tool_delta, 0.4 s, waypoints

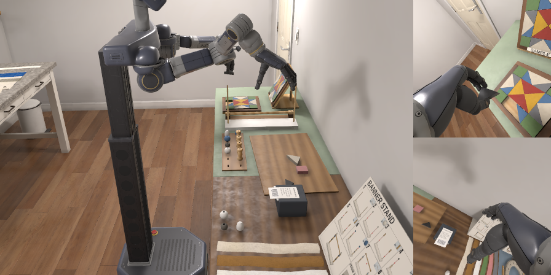R 215 472 1289, 3 100 0, 99 -3 -12, 96, tips 15 -12 123, 21 106 124, 4 106 125, -13 107 122, -28 104 102. L 115 775 2425, 0 100 0, -37 -1 -93, 23, tips 14 -28 124, 24 -66 125, 6 -66 125, -10 -43 56, -22 -42 51. Base. Camera 1009, -2 46 89, 100 4 0

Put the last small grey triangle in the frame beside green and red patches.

R500500500t500500500 L500498643501500544485t501489497i499506498m500505498r500500500l500500500 B500500500
